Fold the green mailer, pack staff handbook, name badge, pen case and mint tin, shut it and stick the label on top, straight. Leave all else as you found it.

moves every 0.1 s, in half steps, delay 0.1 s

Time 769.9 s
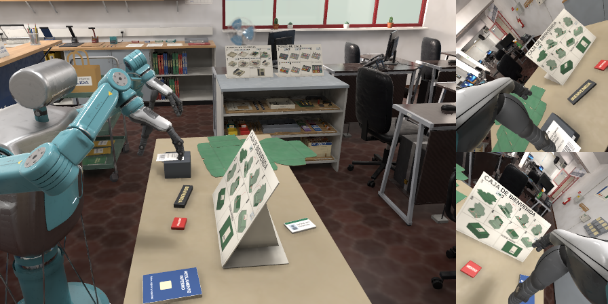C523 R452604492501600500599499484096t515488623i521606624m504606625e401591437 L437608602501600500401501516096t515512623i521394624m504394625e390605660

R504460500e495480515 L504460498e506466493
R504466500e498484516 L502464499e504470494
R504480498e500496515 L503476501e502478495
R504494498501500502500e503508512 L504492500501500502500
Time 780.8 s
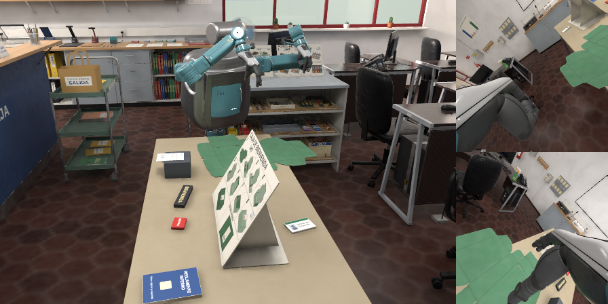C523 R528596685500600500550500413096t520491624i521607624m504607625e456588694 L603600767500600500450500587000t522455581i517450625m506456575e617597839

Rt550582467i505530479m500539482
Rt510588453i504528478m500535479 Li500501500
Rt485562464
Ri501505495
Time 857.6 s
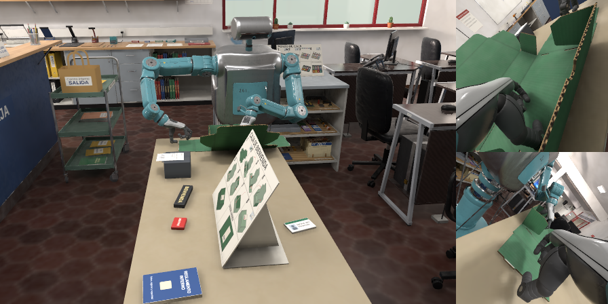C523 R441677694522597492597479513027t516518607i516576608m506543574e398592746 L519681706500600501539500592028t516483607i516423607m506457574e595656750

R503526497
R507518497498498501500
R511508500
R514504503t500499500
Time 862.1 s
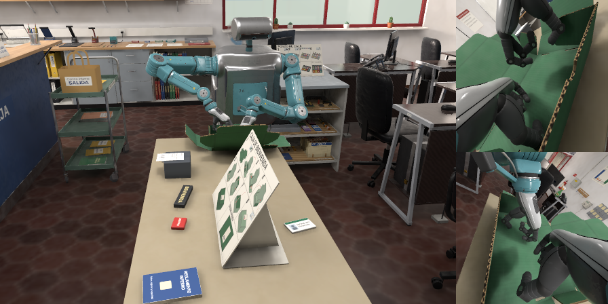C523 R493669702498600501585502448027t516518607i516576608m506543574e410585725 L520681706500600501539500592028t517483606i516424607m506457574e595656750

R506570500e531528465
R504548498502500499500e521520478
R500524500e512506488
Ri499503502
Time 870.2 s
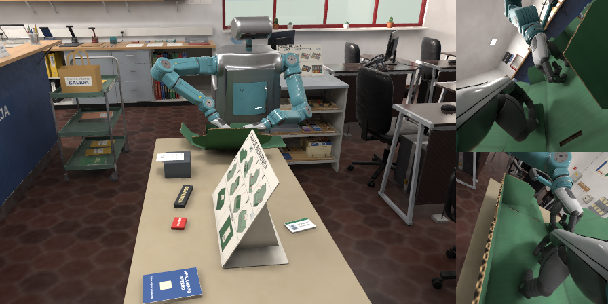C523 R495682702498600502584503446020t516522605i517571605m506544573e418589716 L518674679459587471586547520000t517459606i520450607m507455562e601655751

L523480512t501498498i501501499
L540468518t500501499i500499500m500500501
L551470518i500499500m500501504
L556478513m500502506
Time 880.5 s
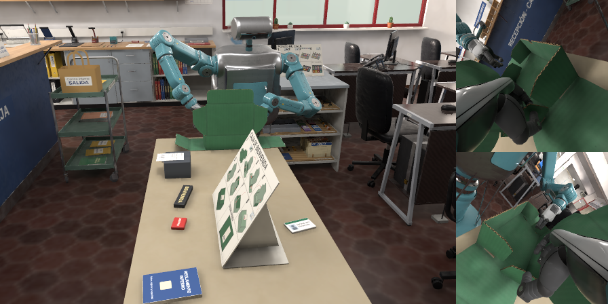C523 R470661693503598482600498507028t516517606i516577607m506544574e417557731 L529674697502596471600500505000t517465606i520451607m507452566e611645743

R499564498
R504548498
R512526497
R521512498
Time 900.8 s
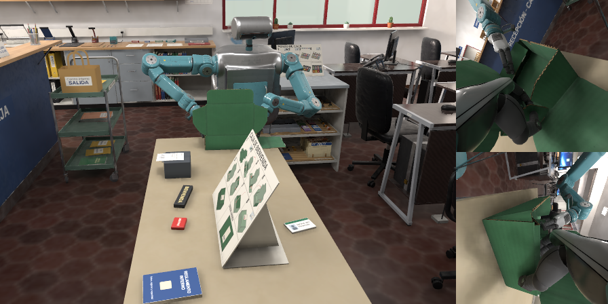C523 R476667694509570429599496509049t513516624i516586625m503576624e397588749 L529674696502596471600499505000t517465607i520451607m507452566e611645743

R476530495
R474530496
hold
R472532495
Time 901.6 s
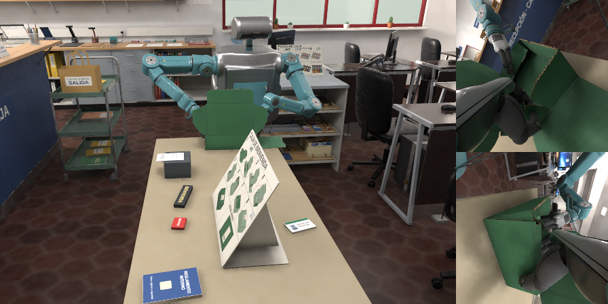C523 R475667694510570429599495509049t513518624i516586625m502577624e397589750 L529674696502596471600499505000t517465607i520451607m507452566e611645743

R467536494
hold
R465536495
R465538495
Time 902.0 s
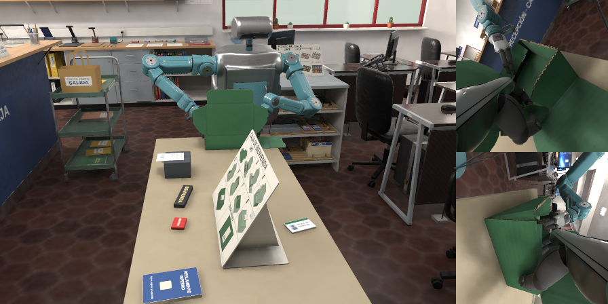C523 R475667694511570429599495510049t513518624i516587624m502578624e396590750 L529674696502596471600499505000t517465607i520451607m507452566e611645743

R465538493505508513500
R463538494
hold
hold
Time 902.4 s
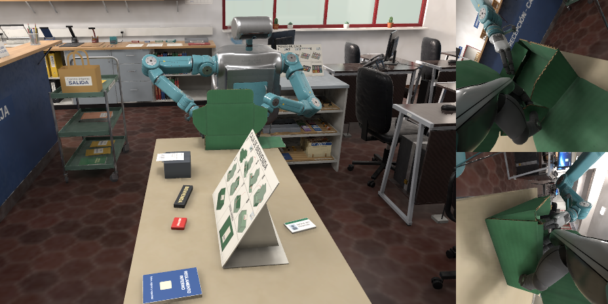C523 R475668694510569429599494509050t513519624i515588624m502579624e396590751 L529674696502596471600499505000t517465607i520451607m507452566e611645743

hold
hold
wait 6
R467530494510502509500t502505500i503487501m502495501
R467522494513500505500t502499500i503491501m502499501
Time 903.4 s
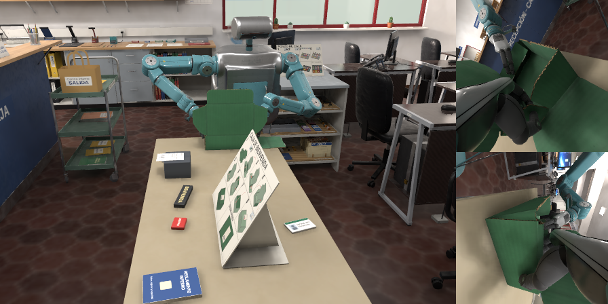C523 R475668694511569429599494509050t513519624i515588624m502579624e396590751 L529674696502596471600499505000t517465607i520451607m507452566e611645743

R470514495512498503500t502493500i503495501m501503501
R472508496510496504500t502491501i503496501m501504501
R476504499510496502500t501492500i504494500m502504500
R480500500507498501500i504492501m502503500
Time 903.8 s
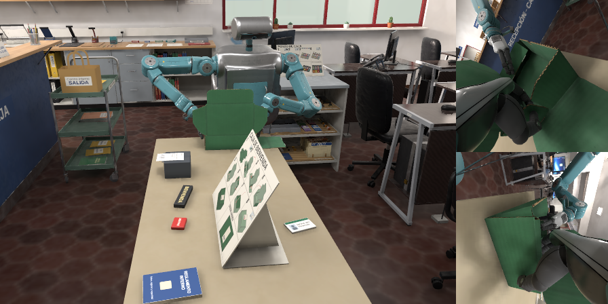C523 R474667693515573434599491513058t515514624i516590625m502583625e395591753 L529674696502596471600499505000t517465607i520451607m507452566e611645743

R487496501506496498500t500498500i504489501m502501500e496506521
R493492503507492495500i504488501m501500500e494508518
R498486501508490492500i504487500m500499500
R502486499508492492500i504490500
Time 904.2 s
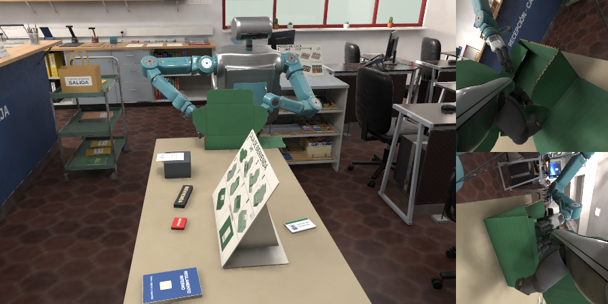C523 R473665694520576438598487516062t515509624i520587625m504585625e394593757 L529674696502596471600499505000t517465607i520451607m507452566e611645743

R502488499508494492500
R502492499505496496500
Ri501499500
Ri500502500
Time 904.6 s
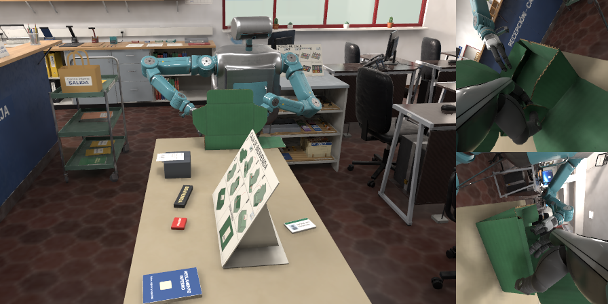C523 R474662694526578443596482519057t515509625i523578625m504584625e394592758 L529674696502596471600499505000t517465607i520451607m507452566e611645743

Ri500503500
Ri500504500
Ri498504500
hold
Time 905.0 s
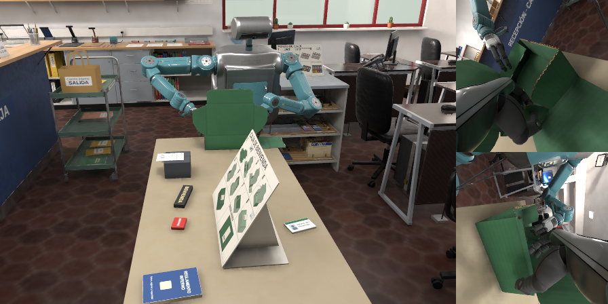C523 R474662694526578443596482520058t515509625i524581625m504584625e394592758 L529674696502596471600499505000t517465607i520451607m507452566e611645743

R501504497i498502500
hold
hold
L500518500t503481488m500501499
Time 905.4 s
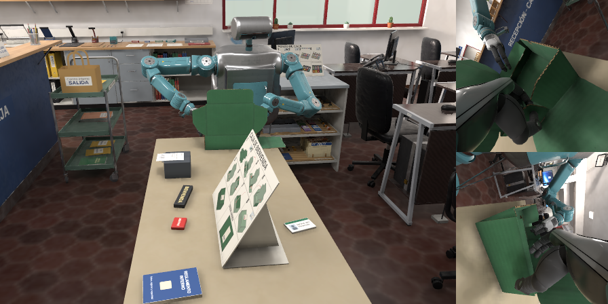C523 R474663694526578443596482520060t515509625i521584625m504584625e394593757 L529674696502596471600499505000t517465607i520451607m507452566e611645743

L500508500t501490495i501507495m500501500
L503500501500502500500t500501500i500501500m500500501
R499500498 L503496501487500501500i500499500m500500501
L503494503472500501500t500502500i500498501m500500499
L505494507465500500500t500502500i500497501m500500499
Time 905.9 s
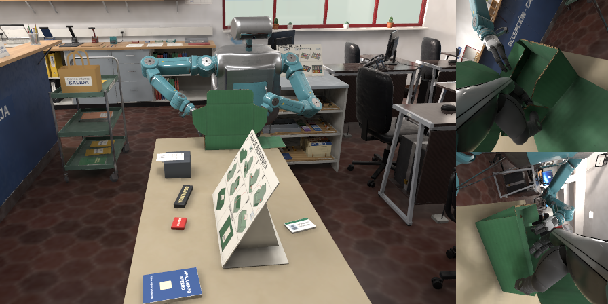C523 R474663694526578443596482520060t515509625i521584625m504584625e394593757 L529673696502595468600499505000t517466607i520451607m506452567e612645744

L507494506462500498500t500504500i499497500
L507494506462500498500t500509500i498487500m500503503
L506492508462500498500t500510501i498487500m500504506
L506490508462498497500t500504500m500502504
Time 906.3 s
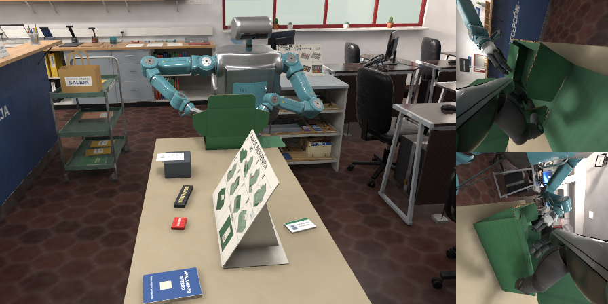C523 R474663694527578443596482520060t515509625i521584625m504584625e394593758 L531671696503583445600500505007t517471607i519445607m507452567e616648750

L506490508462498497500t500498499
L506490510462498498500t501495499m500501503
L506490510465500500500t501495499
L503492507478500499500t500497500
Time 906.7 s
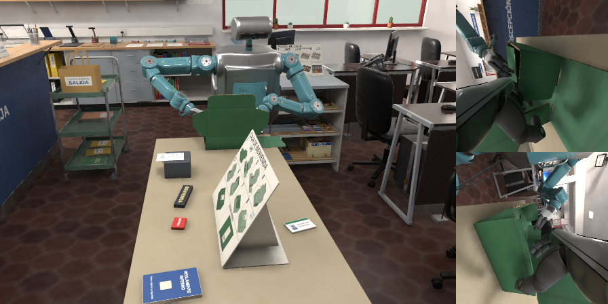C523 R474663694527578443596482520060t515509625i521584625m504584625e394593757 L532668698505565424600500506014t517474606i518435608m507455572e619653758

hold
hold
L500502500
hold
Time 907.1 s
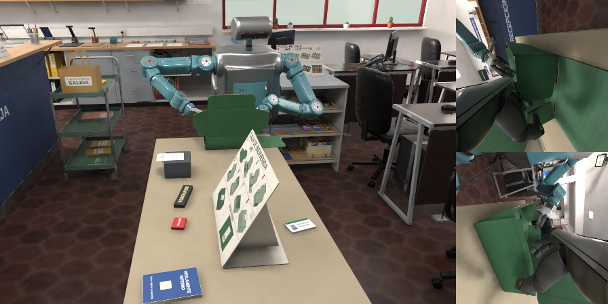C523 R474663694527578443596482520060t515509625i521584625m504584625e394593757 L532667698505558418600500506010t517471606i518435608m507456574e619654761

Ri500499500
hold
L500500500
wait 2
L500506504500498500500
L500512504500496500500
L499514503
L500512496500498500500
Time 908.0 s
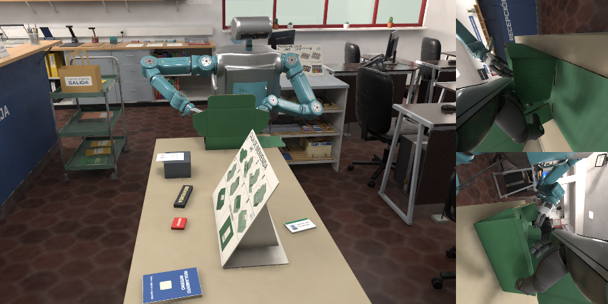C523 R474663694527578443596482520060t515509625i521584625m504584625e394593757 L532668699507558419600500508010t517471606i518435608m507456574e619655762

L501512491
L500510489
L499510487
L501510487
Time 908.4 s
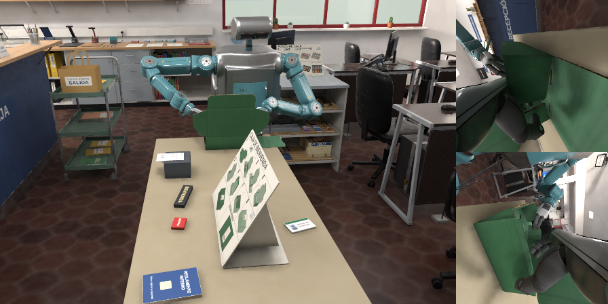C523 R474663694527578443596482520060t515509625i521584625m504584625e394593757 L532670697507558419600500509010t517471606i518435608m507456574e618656763

hold
hold
hold
L502492504491500499500
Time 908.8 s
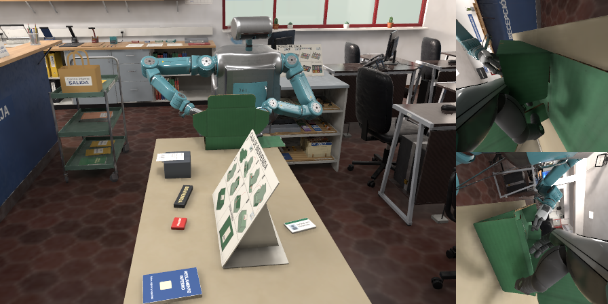C523 R474663694527578443596482520060t515509625i521584625m504584625e394593757 L532671696507558419600500509010t517471606i518435608m507456574e618655762

L503484507487500499500
L503484512484500498500
L501488513484500498500
L499498509489500500500
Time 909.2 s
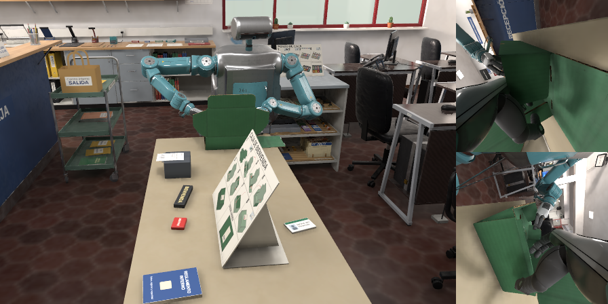C523 R474663694527578443596482520060t515509625i521584625m504584625e394593757 L533668697508550414600500509010t517471606i518435608m507456574e619656764

Ri501499500 L501506502494500500500
L501510493
L501512487
L499512483
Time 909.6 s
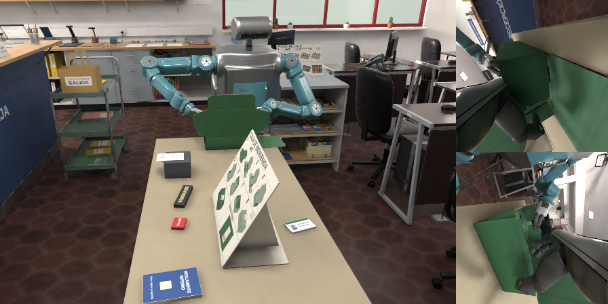C523 R474663694526578443596482520060t515509625i522584625m504584625e394593757 L533669697507547412600500509010t517471606i518435608m507456574e619657767

L499512483
L500510489
Ri500499501
hold
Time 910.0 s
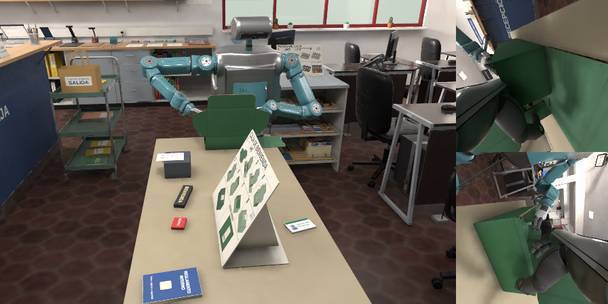C523 R474663694526578443596482520060t515509625i522584625m504584625e394593757 L533670695507548412600500509010t517471606i518435608m507456574e619657765

hold
Ri499499500 L498504501t500496500i500505500
L496504500
L494504500i500505500
Ri500500499 L494504500t500498500i500505500
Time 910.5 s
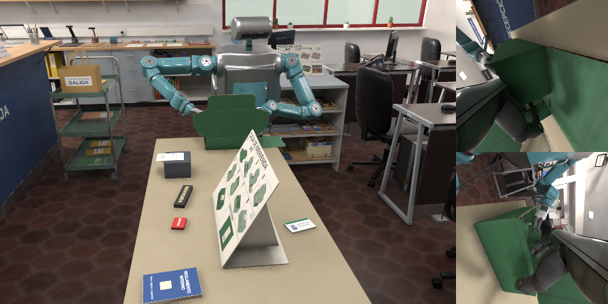C523 R474663694527578443596482520060t515509625i521584626m504584625e394593757 L532670694507548412600500509005t517468606i518439608m507456574e618657765

Lt500498500i500505500
Lt500502500i500505500
L499508503502500499500t500503500i501505500
L498512505508500499500t500501500i500501500
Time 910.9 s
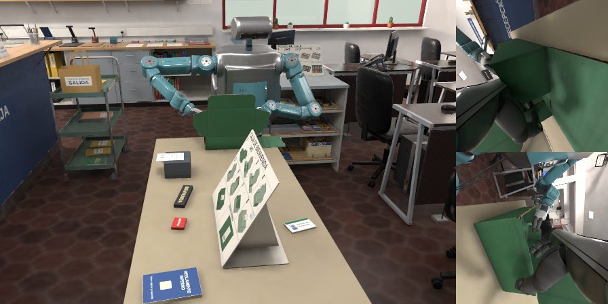C523 R474663694526578443596482520060t515509625i521584625m504584625e394593757 L532670695507548413600500509002t517468607i519445608m507456574e617657765

L499514507511500500500t501494498i501504497m500501499
Ri501499500 L499514509509500501500t502486494i502509493m500500497
L499514509509498501500t500498500i500502500m500500501
L498514510509498501500t501495497i500503499m500501500
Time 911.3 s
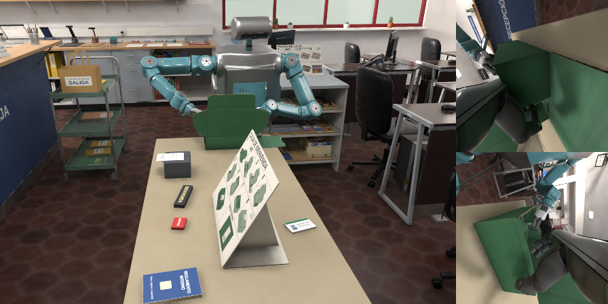C523 R474663694526578443596482520060t515509625i521584625m504584625e394593757 L532672696507555417600500509000t517465606i520450605m507456573e617656763

L498516510509500501500t502488493i502509495m500501497
L499516509509500501500t503482489i503513490
L499514507506500500500m500500497
Lt503480488i503515490m500500497
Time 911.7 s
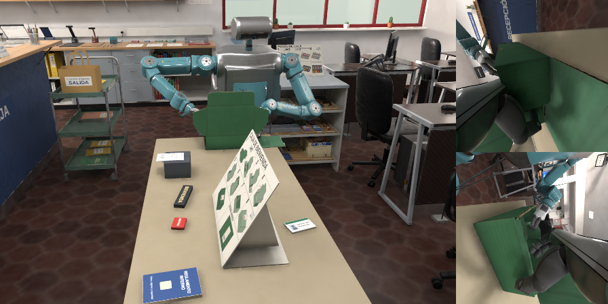C523 R474663694526578443596482520060t515509625i521584625m504584625e394593757 L531674697507562422600500509000t517465606i520451606m507455571e617656762

Ri500500501 Lm500500497
hold
Li503515489m500500497
hold
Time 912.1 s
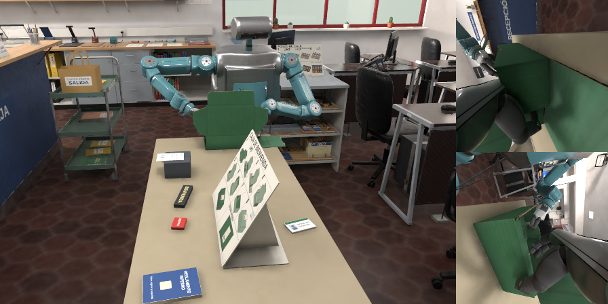C523 R474663694526578443596482520060t515509625i521584626m504584625e394593757 L531674698507562422600500509000t517465607i520451606m507454568e617656762

Ri500501500
Re502494495 Lm500500497e500504506
Ri500501499
Re501492493 Le500504506
hold
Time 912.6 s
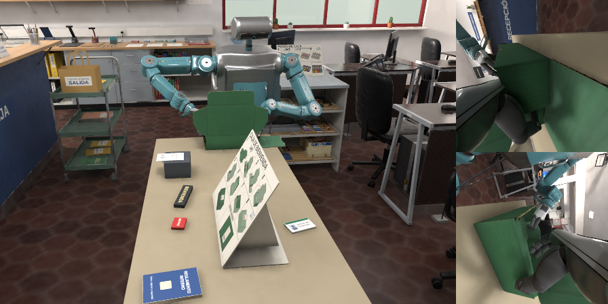C523 R474663694526578443596482520060t515509625i521584625m504584625e394592757 L531674698507562422600500509000t517465607i520451606m507453567e617656762

Re503490492 Le499504507
Ri500499500
R501508502500502506500t500504500i500494500m500495500 L501508502
R502518506499504513500 L501512502
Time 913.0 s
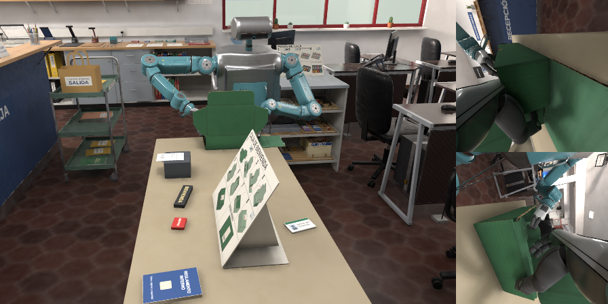C523 R474663694526578443596482519060t515509625i521585625m504584625e395590756 L531674698507562422600500509000t517465607i520451606m507453567e617656762

R502526506496508517500t500499500i500494500m500495500 L502514504
R502526504491510515500t500506500m500499500 L502516504
R497528499484510513500e512478462
R494526496481510512500t500507499i500495500m500499499e509490470
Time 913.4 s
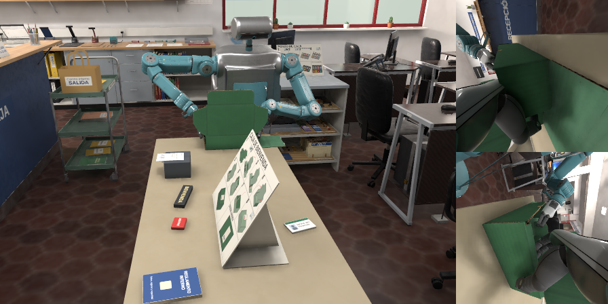C523 R474667694514577438599493514052t515513625i521580625m504579625e396587751 L531675698507562422600500509000t517465607i520451606m507453566e617656762

R491520495485508511500t500506499i500494500m500497500e507498480
Ri500494500m500496500 Le504502505
R499504498t500498500i500499500m500500501
Ri500501500m500501500
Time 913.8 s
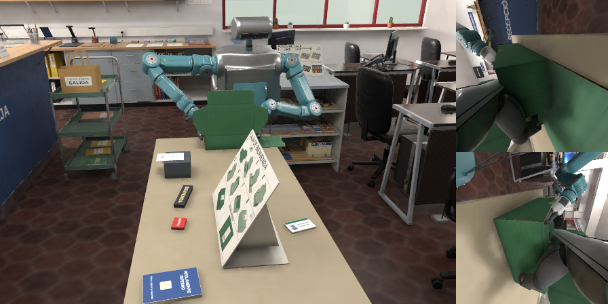C523 R473670694507572431599500510042t515519624i521577625m504576625e398586747 L531675698507563422600500509000t517465607i520451606m507453566e617656762

hold
Rt500503500m500496500
R497502499t500505500m500495500
R495504498m500495500
